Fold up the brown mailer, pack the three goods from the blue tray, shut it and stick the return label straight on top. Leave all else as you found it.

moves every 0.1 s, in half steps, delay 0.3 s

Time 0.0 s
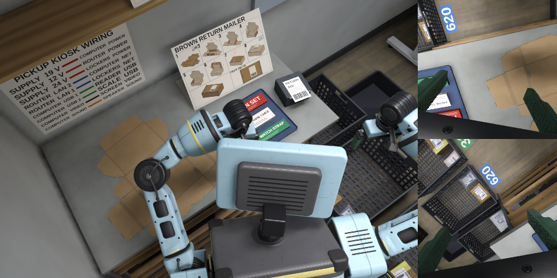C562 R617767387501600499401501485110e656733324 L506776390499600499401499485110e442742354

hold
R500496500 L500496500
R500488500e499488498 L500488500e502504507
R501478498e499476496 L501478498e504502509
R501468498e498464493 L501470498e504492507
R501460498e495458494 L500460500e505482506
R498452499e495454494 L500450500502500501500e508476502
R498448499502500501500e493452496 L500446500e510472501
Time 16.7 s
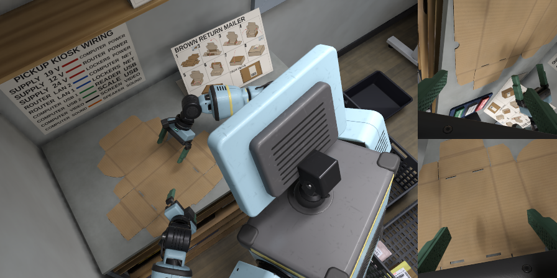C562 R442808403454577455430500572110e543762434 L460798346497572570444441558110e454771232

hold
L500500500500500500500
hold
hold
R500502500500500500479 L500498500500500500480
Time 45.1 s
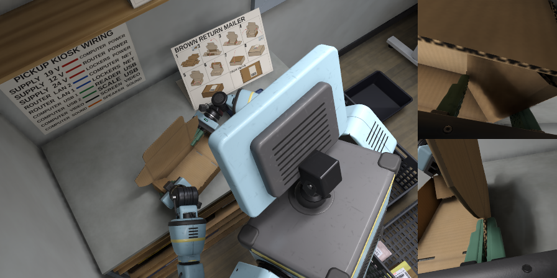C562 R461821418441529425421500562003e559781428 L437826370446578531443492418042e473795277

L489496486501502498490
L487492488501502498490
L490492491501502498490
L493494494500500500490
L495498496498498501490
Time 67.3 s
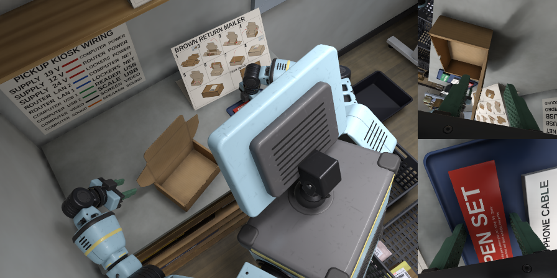C562 R525832469500600500556500417062e595759446 L412783360543574551421504561050e440755276

R500494500
R500472500500500500491
R500450500
R500440500
R502448499
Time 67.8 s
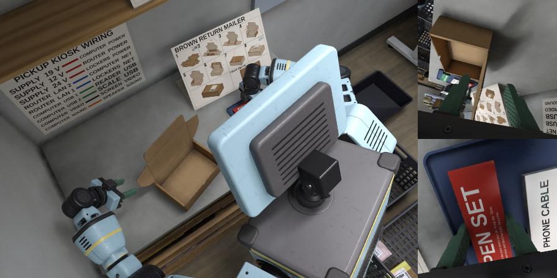C562 R525830469501600500556500417049e596758446 L412783360543574551421504561050e440755276

R502470501
R500492500
hold
hold
R470478460500496500500e484498504
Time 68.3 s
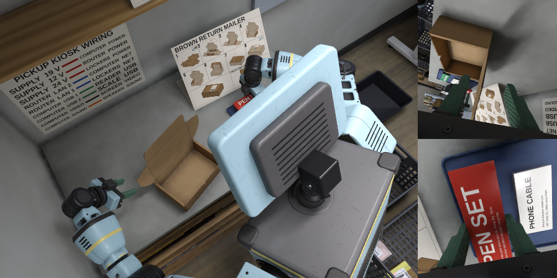C562 R525820469500600500556500417049e598754447 L412783360543574551421504561050e440755276

R440458422500490500500
R428450406502488501500
R428454404500488500500
R429464402500488500500
R429476400500488500500
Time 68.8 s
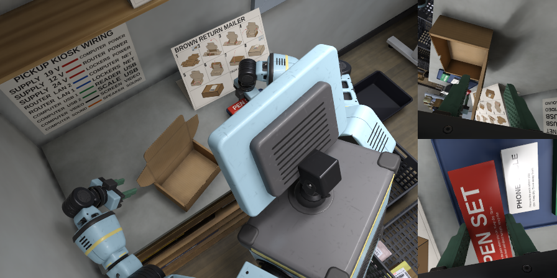C562 R513811454500600501561501421049e591755448 L412783360543574551421504561050e440755276

R430488398498488499500
R428494396498488499500
R429498394500488500500
R428498396500488500500
R428496396500488500500e403498467
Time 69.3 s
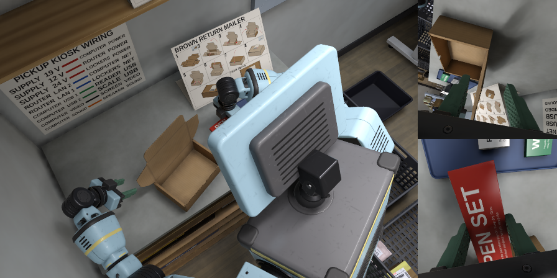C562 R494807426500600500570500428049e570762444 L412783360543574551421504561050e440755276

R427498393500488500500e404488466
R428502396500488500500
R429514400498490499500
R436534412499492502500
R447558430
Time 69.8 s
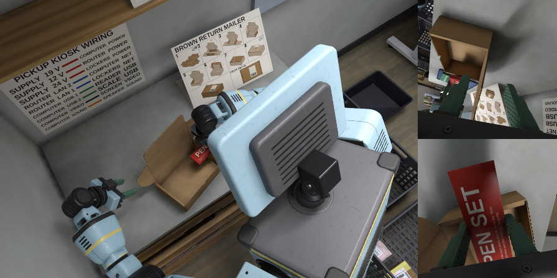C562 R476807401501600500577500436049e544764433 L412783360543574551421504561050e440755276

R467582457
R485594481
R495586494
R500566500500500500513
R500538500
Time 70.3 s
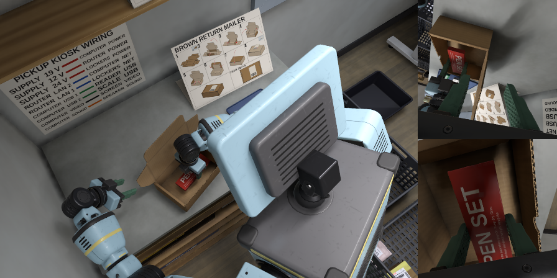C562 R464823385500600500579500439049e533770419 L412783360543574551421504561050e440755276

hold
hold
hold
hold
hold
R505450506
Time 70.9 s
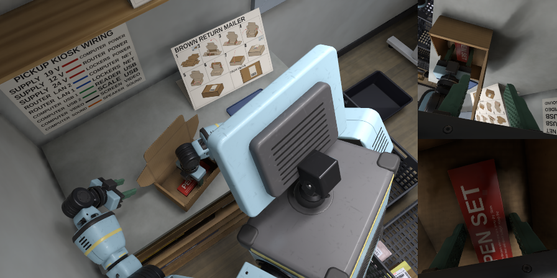C562 R464832384500600500579500439062e533774417 L412783360543574551421504561050e440755276

R511400512
R522388519499502502500e507458542
R538412526500504500500
R563440541501508498500
R586468554501512498500e573476569
R603484561500514500500e595474576
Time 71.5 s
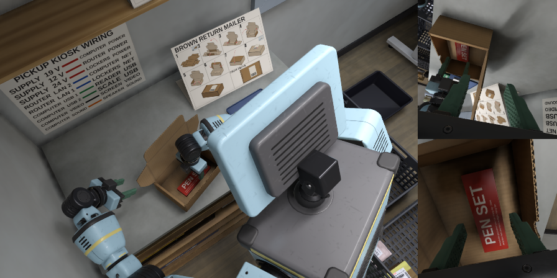C562 R469812388500600500578501438062e536767425 L412783360543574551421504561050e440755276

R606488564498516499500e606480566
R608496565499516498500
R606500564501514498500
R606508564500512500500
R604516564500510500500
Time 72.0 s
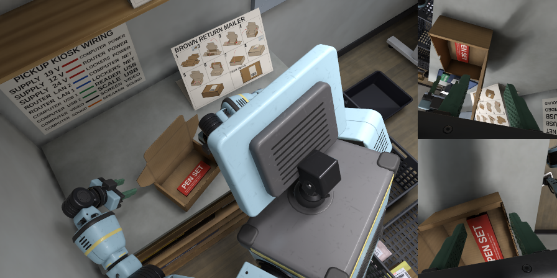C562 R492807402500600500570500429062e561762442 L413783360543574551421504561050e440755276

R604522564501510498500
R602524563501510498500
R602524565500510500500
R602524565500510500500
R602524563498510499500
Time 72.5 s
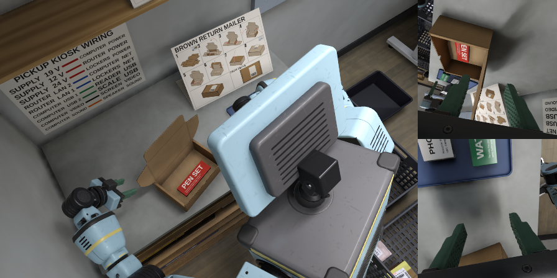C562 R523811421500600501562500421062e594753448 L413783360543574551421504561050e440755276

R595522559498508499500
R560512538500506500500
hold
hold
R498500499
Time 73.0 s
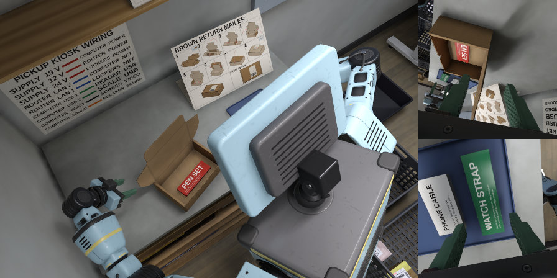C562 R546816436500600500556500417062e618734445 L413783360543574551421504561050e440755276

R500506500500500500496
R501528498
R499552498500498500500
R496556499
R496546499
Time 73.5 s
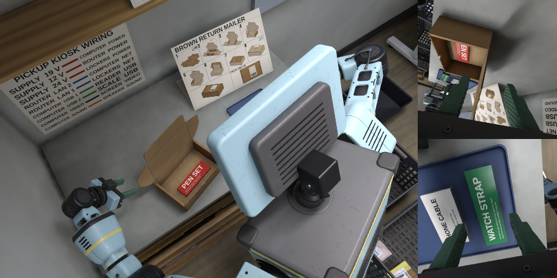C562 R547818436500600500555500417058e618735446 L413783360543574551421504561050e440755276

R498538499
R501534498
R500520500
R500506500
hold
